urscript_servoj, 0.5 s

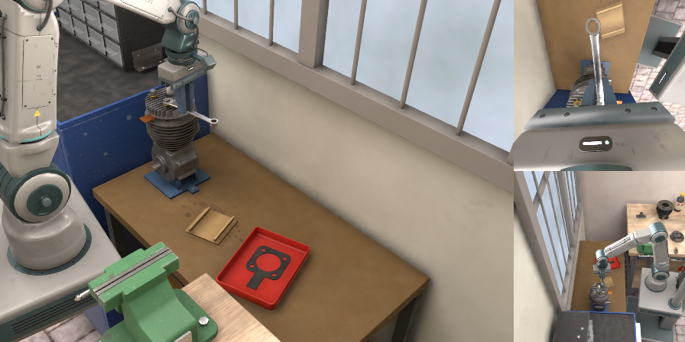R joints -7 8 10 115 -1 57 90, 446 116 278, 0 1 -100, -95 -31 0, 13. Torso joints 501. Base. Camera -38 -881 943, 45 65 -61, 83 -56 2
servoj([-0.1268, 0.1415, 0.1759, 2.0139, -0.0206, 0.9895, 1.5710])
rq_move(226)
set_torso([0.501])
set_base([0.000, 0.000, 0.0000])

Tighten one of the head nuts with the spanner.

servoj([-0.1378, 0.1214, 0.1638, 2.0374, -0.0140, 0.9858, 1.6961])
rq_move(255)
set_base([0.000, 0.000, 0.0002])
